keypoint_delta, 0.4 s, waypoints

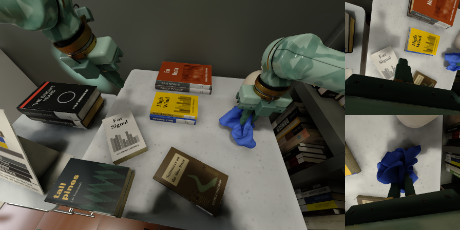R 231 356 260, 0 100 0, 99 0 -14, 11. L -146 247 309, 24 93 26, 96 -20 -19, 0. Base. Head 9 52. Camera 1193, 0 78 62, 100 0 0

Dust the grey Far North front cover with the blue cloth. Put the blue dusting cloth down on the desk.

R501555499460499508537500496 L500500500 B500500500
